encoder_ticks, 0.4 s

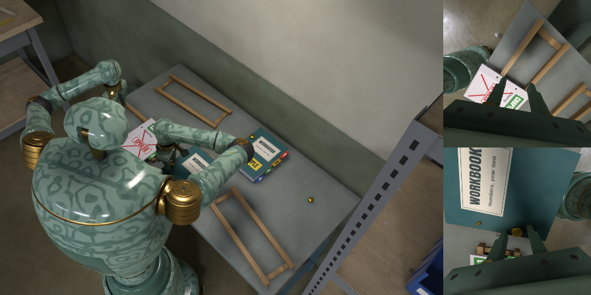R joints 79 19 -94 114 105 -107 39, 348 -27 71, 0 0 -100, -100 -2 0, 40. L joints 66 47 -55 101 119 -131 4, 484 269 141, 0 0 -100, 100 0 0, 44. Torso joints 351. Base. Camera -377 -526 1353, 55 21 -81, 37 -93 1
2946,2264,982,3345,3246,828,2489,40,2794,2579,1420,3200,3407,553,2091,44,351,0,0,2048

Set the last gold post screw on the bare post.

2998,2312,1009,3398,3321,801,2511,40,2795,2578,1420,3200,3407,552,2093,44,351,0,0,2048
